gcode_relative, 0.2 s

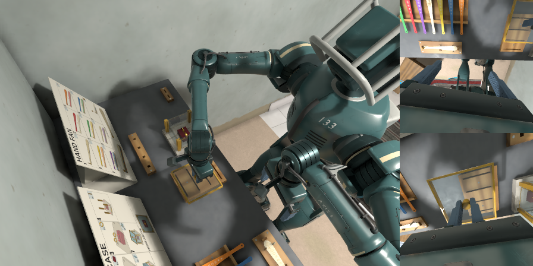R 461 -21 918, 1 0 -100, 18 -98 0, 19. L 307 172 1070, 0 0 -100, 0 -100 0, 110. Base. Camera 622 386 1768, -22 -55 -81, -95 32 4

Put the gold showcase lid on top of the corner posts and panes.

T1 G91 G1 X-5.6 Y-45.1 Z6.2 A0.0 B0.0 C0.0 S10.9
